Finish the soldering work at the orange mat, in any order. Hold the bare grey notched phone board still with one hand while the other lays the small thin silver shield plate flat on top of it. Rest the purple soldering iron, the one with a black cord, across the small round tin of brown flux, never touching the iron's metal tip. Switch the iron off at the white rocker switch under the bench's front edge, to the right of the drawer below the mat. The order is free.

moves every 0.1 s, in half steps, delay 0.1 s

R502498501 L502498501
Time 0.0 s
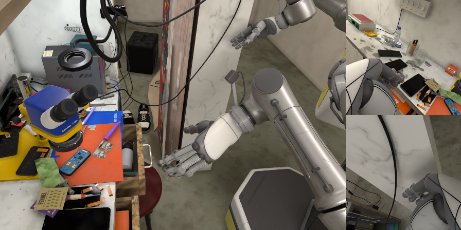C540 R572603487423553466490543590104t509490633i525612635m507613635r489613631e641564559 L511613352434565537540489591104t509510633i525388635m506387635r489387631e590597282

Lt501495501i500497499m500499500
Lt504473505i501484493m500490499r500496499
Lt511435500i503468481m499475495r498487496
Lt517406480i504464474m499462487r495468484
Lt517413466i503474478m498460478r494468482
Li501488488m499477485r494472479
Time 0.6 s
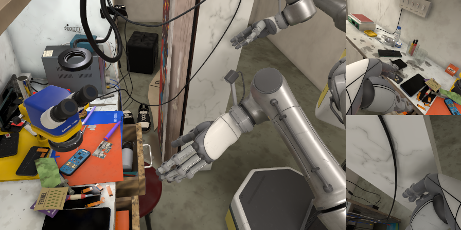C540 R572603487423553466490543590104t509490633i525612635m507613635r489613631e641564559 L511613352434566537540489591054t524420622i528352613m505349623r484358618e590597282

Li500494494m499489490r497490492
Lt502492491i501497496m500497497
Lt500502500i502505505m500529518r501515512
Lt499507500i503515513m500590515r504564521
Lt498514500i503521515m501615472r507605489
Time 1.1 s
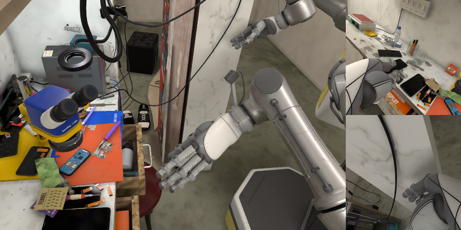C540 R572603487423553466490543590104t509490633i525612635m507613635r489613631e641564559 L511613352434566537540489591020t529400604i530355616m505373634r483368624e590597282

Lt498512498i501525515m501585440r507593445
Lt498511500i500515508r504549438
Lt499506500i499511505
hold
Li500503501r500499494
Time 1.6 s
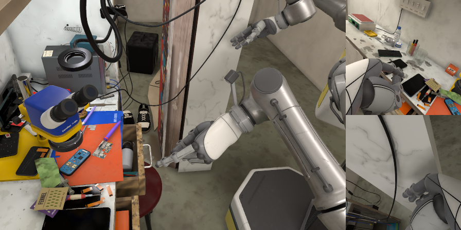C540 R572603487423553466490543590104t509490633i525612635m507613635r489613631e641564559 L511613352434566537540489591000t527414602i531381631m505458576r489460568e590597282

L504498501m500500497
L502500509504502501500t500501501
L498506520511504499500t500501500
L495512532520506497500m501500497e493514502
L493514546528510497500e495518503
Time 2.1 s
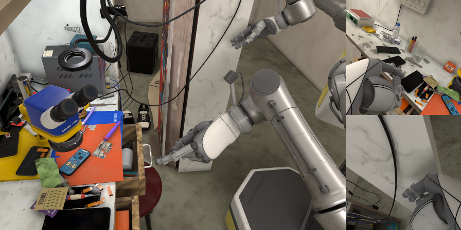C540 R572603487423553466490543590104t509490633i525612635m507613635r489613631e641564559 L510615357436563544542481589000t527415602i531381631m505457574r489459563e589599283

L493518560536512498500e491524508
L495518576545514496500m500500497e488532511
R504500501 L496516586554516493500e490538512
L497510599565516489500e487542517
L500502610572516487500e482548520
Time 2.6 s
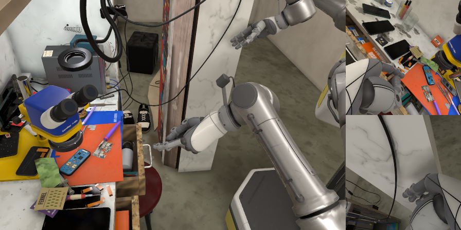C540 R572603487423553466490543590104t509490633i525612635m507613635r489613631e641564559 L508619378446541573549444567000t527415601i531381631m505457572r489459563e585607286

L502492617580516483500m500500497e478552525
L504480618589514480500e477554529
L505464616597512474500e474554532
L504452611601512466500e471556537
L496440601605510461500e467556545
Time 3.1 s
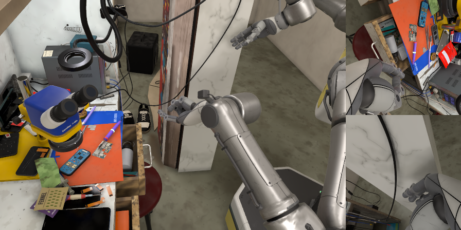C540 R572603487423553466490543590104t509490633i525612635m507613635r489613631e641564559 L509610410457483589534406499000t527415602i531381631m505457571r489459563e578621295

L489434588608508456500e463556550
L479432573610506450500e459554555
L467436559610506444500e454550560
L455446548609504438500e450546565
L443462538606502435500e448542573
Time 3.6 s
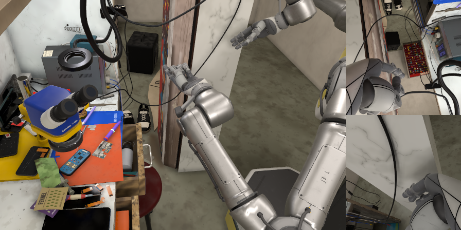C540 R572603487423553466490543590104t509490633i525612635m507613635r489613631e641564559 L499591427434438542487454412000t527415602i531381631m505457571r489459563e567634310

L438480534602502433500e449538577
L431506532597498430500e447534583
L432526533593496431500e449532585
L434550535586492433500e449522585
L442566537579488435500e450516588
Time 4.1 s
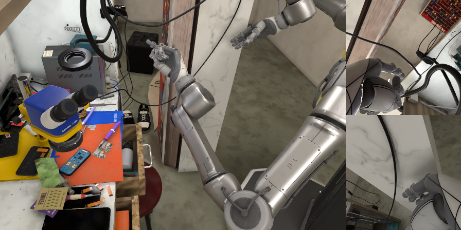C540 R572603487423553466490543590104t509490633i525612635m507613635r489613631e640564559 L481597434405470502487535407000t527415602i531381631m505457571r489459563e554642331

L451580540571484439500e453510586
L465588542562482443500e455504585
L478590542554478449500e458498584
L491586539546476455500e460496582
L501582534540472461500e463492579
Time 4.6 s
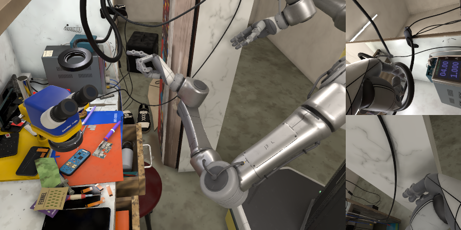C540 R572603487423553466490543590104t509490633i525612635m507613635r489613631e640564559 L472622443404523483528575440000t527415602i531381631m505457571r489459563e543642352

L509574527533472466500e468488576
L514564523527472472500e472486571
L520554518521472479500e475486566
R502498499 L521544512515472485500e477484560
L523534507512474489500e481484553
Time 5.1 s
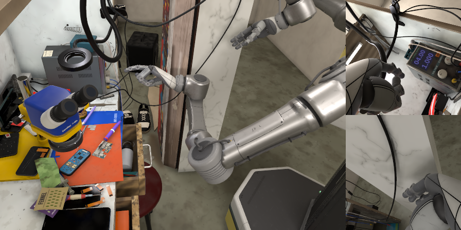C540 R572603487423553466490543590104t509490633i525612635m507613635r489613631e640564559 L476640448418548469556576468000t527415602i531381631m505457571r489459563e536639368

L522524504509478492500e485486546
L518516501507480496500e489488538
L515510500505484497500e491490531
L513506499503488497500e493494523
L508504500e496496515
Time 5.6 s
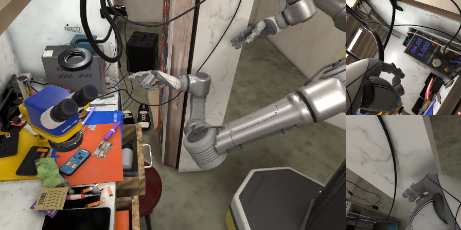C540 R572603487423553466490543589104t509490633i525612635m507613635r489613631e640564559 L480645448426553460563575483000t527415602i531381631m505457571r489459563e534636376

hold
L502498499500498500500
hold
hold
hold
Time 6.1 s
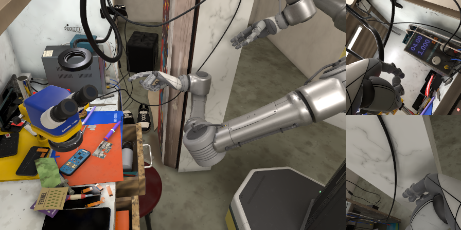C540 R572603487423553466490544589104t509490633i525612635m507613635r489613631e640564559 L481645448426553459564575483000t527415602i531381631m505457571r489459563e533636377

hold
hold
L502496499
hold
L502496499
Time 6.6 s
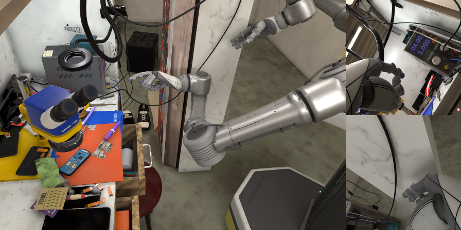C540 R572603487423553466490544589104t509490633i525612635m507613635r489613631e640564559 L481645448426553459564575483000t527415602i531381631m505457571r489459563e533636377

hold
hold
R502500499
R502506499e502512501 L502506501e499508502
R502518499e504524501 L502518501e499520502
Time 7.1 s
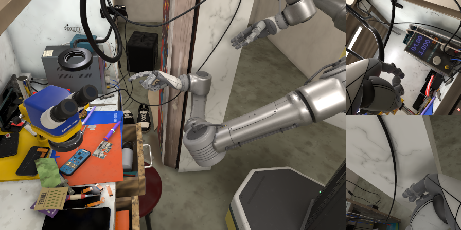C540 R572604487423553466490543590104t509490633i525612635m507613635r489613631e640564559 L481646448426553459564575483000t527415602i531381631m505457571r489459563e533636377

R502532501e504536501 L502532501e499534502
R500544500e501546502 L500542500e502542501
R501552498e499552502 L501552498e504548501
R502550499e501552502 L502550499e504548501
R502544499e501548502 L502544499e501546502
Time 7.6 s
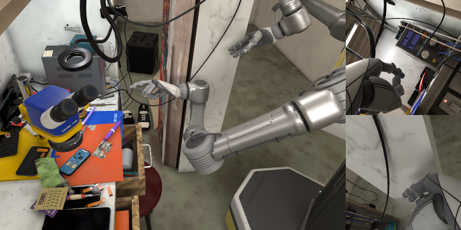C540 R572617487423553466490544589104t509490633i525612635m507613635r489613631e640576559 L481659448426553459564575483000t527415602i531381631m505457571r489459563e534647377

R502540499e502544501 L502538501e499542502
R502540499e502544501 L502540501e499542502
R502542499e504546501 L500540500e499544502
R502542501e504546501 L501540498e500544500
R502540501e504544501 L502540499e500544500
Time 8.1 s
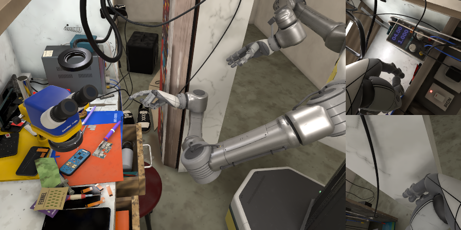C540 R572628487423553466490544589104t509490633i525612635m507613635r489613631e640587559 L481669448426553459564575483000t527415602i531381631m505457571r489459563e534659377

R502540499e502544501 L502540501e501544502
R502542499e502546501 L502540501e501544502
R502540499e502544501 L500540500e499542502
R502540499e502544501 L502540499e500542500
R501538498e502542501 L502536499e500540500
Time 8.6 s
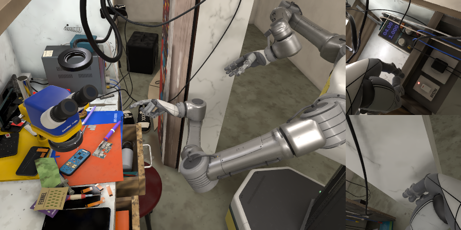C540 R573640487423553466490544589104t509490633i525612635m507613635r489613631e640599559 L481682448426553459564575483000t527415602i531381631m505457571r489459563e534670377

R500530500e504538501 L502530501e498538501
R502518501e504526501 L500518500e496528501
hold
hold
hold
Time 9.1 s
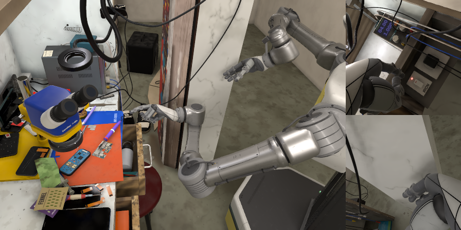C540 R572643487422553466490543590104t509490633i525612635m507613635r489613631e641603559 L481685448426553459564575483000t527415602i531381631m505457571r489459563e533675377

hold
hold
L491502495
L479504492e508510494
L468508489e510516493
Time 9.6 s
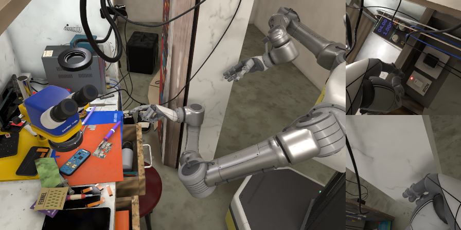C540 R572643487423553466490544589104t509490633i525612635m507613635r489613631e641604559 L478685447426554459564575483000t527415602i531381631m505457571r489459563e534676376

L462510487e507510491
L458510486e501500490
L458510486e496492491
L458510486
L458510486
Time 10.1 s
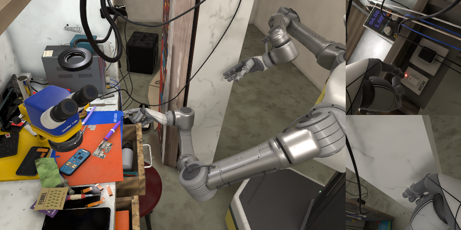C540 R572643487423553466490543589104t509490633i525612635m507613635r489613631e641604559 L467689444426553458564575484000t527415602i531381631m505457571r489459563e534676374

L460510487
L460508487
L468506489501502502500
L477504492
L487502494
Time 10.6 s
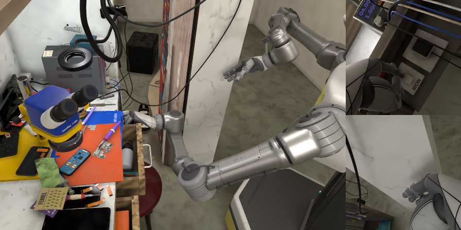C540 R572643487423553466490543589104t509490633i525612635m507613635r489613631e641604559 L458691441426553459563576483000t527415602i531381631m505457571r489459563e533675373

L493500496
L495500496
L497500497
L510498501
L527494506i501498500
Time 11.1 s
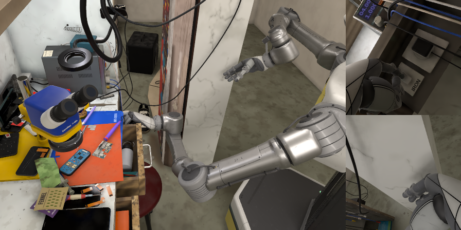C540 R572643487423553466490544589104t509490633i525612635m507613635r489613631e641604559 L458691441425552460562576483000t527415602i531382631m505457571r489459563e533675372

L549486516
L565478521e502506513
L580466527i500501500e505510518
L585458528e520528526
L574460523e529538529
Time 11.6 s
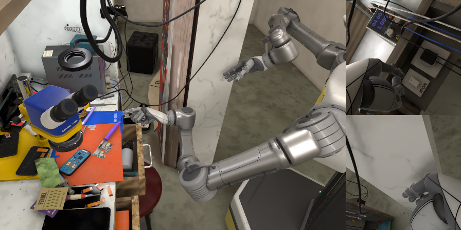C540 R572643487423553466490544589104t509490633i525612635m507613635r489613631e641604559 L475685447425553460563576483000t527415602i531381631m505457571r489459563e536679375

L554468515e528534527
L529482508e517520519
hold
hold
hold
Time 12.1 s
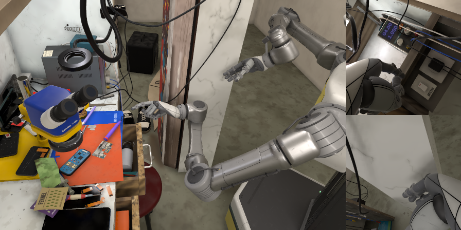C540 R572643487423553466490544589104t509490633i525612635m507613635r489613631e641604559 L482681449426553459563576483000t527415602i531381631m505457571r489459563e539683378

hold
Lt498506508i497501501
Lt494523523i492502502m501499501r500500501
Lt487563534i491505503m501498506r500499504
Lt485576527i491506503m501498506r500499505
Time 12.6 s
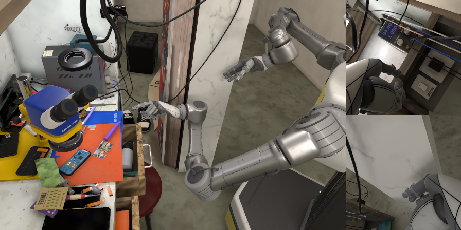C540 R572643487423553466490544589104t509490633i525612635m507613635r489613631e641604559 L482681449426553459563576483001t522437624i524383633m506456572r489459565e539683378

Lt487570510i492505501m501497508r500499505
Lt493543497r500498504
Lr500498503
hold
L502494499501500498500t500499500i499499500
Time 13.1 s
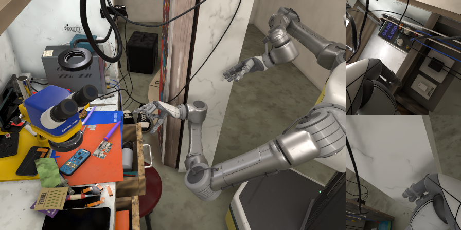C540 R572643487423553466490544589104t509490633i525612635m507613635r489613631e641604559 L482681449426553459563576483070t509509633i517393636m507453580r489457571e539683378

L501480496504502495500t501494501i500502500e504506499
L500462492505506491500t502490501i500506500e511514497
L499446487508508488500t502489500i500509500e516518496
L498432485511510484500t502490500i500510500e507508498
L497428482513512483500t502491497i500510496
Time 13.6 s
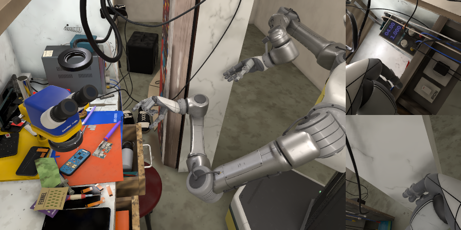C540 R572643487423553465490544589104t509490633i525612635m507613635r489613631e641604559 L482669446430564468571569484051t511495634i516403636m507453580r489457571e541686377

L496428484513512485500t502491494i500510493
L497428482511510484500t503490491i500509491
L495430480511510482500t503490491i500509491
L494434476511510482500t502490494i500510495e478474496
L494440471511510482500t502491497i501510497e479474492
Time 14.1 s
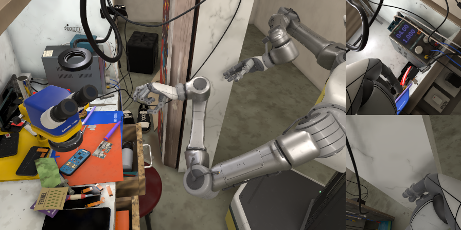C540 R572643487423553465490544589104t509490633i525612635m507613635r489613631e641604559 L480652442439578482579558483026t515479623i517420624m507453580r489456571e537680377

L489448466513510483500i500503499e485478487
L486454461513512485500t501496499i501503499
L483460449514512487500t500497500i500503500
L480468440513512489500t498506503i500503500
L477478433513512489500t500496499i502511497m500500498r500500498e500490434
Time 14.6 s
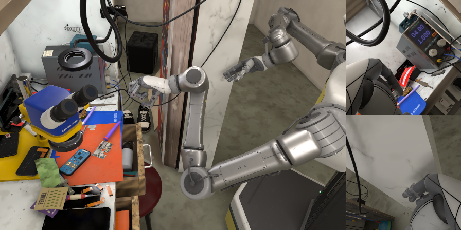C540 R572643487423553465490544589104t509490633i525612635m507613635r489613631e641604559 L476643431449586497584550480019t515475623i517426623m507453580r489456571e534676370

L475488433513510491500t500498499i500501500m500500501r500500501e506494429
L474494432512508493500t501491497i501504499m499500500r500500499
L474500432510508494500t500499500i499495502m500500501r500500501
L474506432510510494500
L472510436510510493500
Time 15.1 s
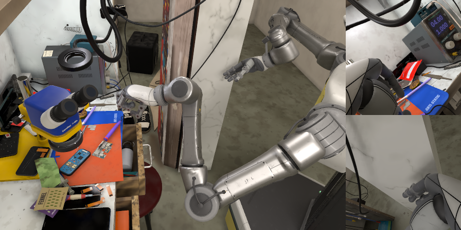C540 R572643487423553466490544589104t509490633i525612635m507613635r489613631e641604559 L469643414456589510586545477015t516472622i518427623m507453580r489456571e538677353

L474512451508508488500
L478516469504506485500
L483522487501504484500
L488524499498502487500
L493518504496500491500
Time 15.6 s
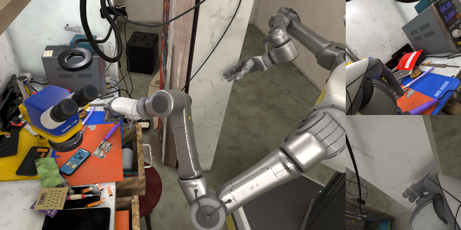C540 R572643487423553466490543590104t509490633i525612635m507613635r489613631e641604559 L463649407469594515590534473016t516472622i518426624m507453580r489456571e539676349

L495512505498498493500
hold
hold
L502498501
hold
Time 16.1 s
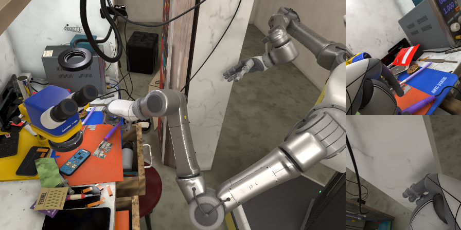C540 R572643487423553466490543590104t509490633i525612635m507613635r489613631e641604559 L462651408472595514591531474016t516472622i518426624m507453580r489456571e538676350

hold
L496506501500502500500
L489516501500504500500
L489520503500506500500
L491520504
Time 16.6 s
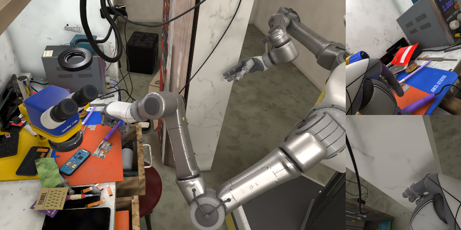C540 R572643487423553466490543590104t509490633i525612635m507613635r489613631e641604559 L460654408472595515591531471016t516472622i518426624m507453580r489456571e539677349

L493518502
L495514503
L498510501
L499506502t500498500i500502500
L502502501t501495500i501505500
